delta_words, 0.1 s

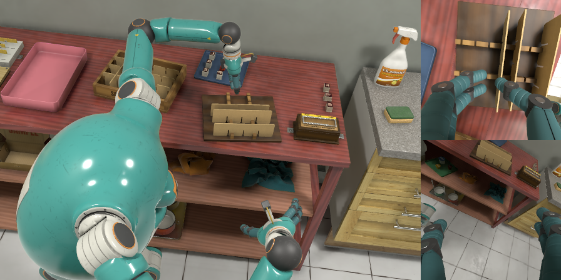R 222 971 679, 6 60 80, 89 -40 24, 126, tips 0 -75 146, 12 74 147, -12 74 147. L 165 1046 1285, 20 98 4, 9 2 -100, 12, tips 0 15 145, 12 -14 147, -12 -14 146. Base. Camera 1998, 5 72 70, 100 -7 0

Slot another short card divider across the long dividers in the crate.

R right 0 L right 16 down 6 near 17 tipnear 1 cw 3 open 1t500500500i500500500m500500500 B500500500
